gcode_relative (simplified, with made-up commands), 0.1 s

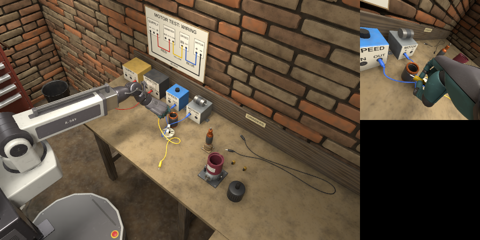R 662 -141 947, 17 5 -98, 48 -87 4, 0, tips 18 37 104, 20 57 104, 7 32 70, -8 28 65, -17 31 57. Base. Camera 11 -858 1957, 50 46 -74, 68 -73 1

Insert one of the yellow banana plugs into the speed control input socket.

G91 G1 X10.2 Y18.4 Z-12.5 A-0.6 B-0.1 C-5.3 S0.0
